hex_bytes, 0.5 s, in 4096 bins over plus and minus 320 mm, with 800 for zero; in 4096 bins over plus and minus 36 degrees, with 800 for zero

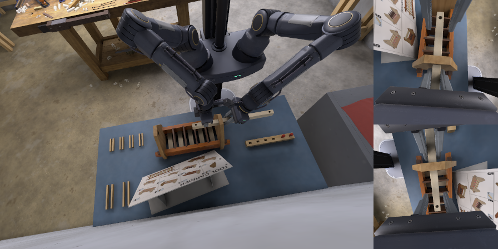R 10 727 351, 0 100 0, 14 0 -99, 38. L 113 770 366, -50 87 -7, -15 -1 99, 20. Base. Camera 947, -9 90 42, 99 10 0

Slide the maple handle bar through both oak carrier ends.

7FB7FE8A2800800800A7F800800800800800800FFF800800800
